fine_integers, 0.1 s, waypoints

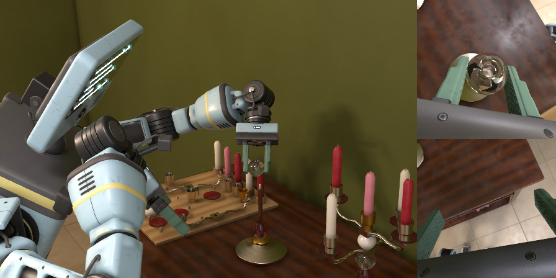R 401 -179 354, 54 20 -82, 34 -94 0, 110. L 590 268 239, -9 -65 -75, -99 14 0, 43. Base. Camera 493 -1256 928, -2 93 -37, 100 0 -4
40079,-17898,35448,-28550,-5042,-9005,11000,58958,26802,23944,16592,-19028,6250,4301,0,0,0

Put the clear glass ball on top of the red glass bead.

40016,-17883,35450,-28638,-4931,-8983,11000,59695,24412,23444,16563,-18992,6261,3519,-2,1,-6
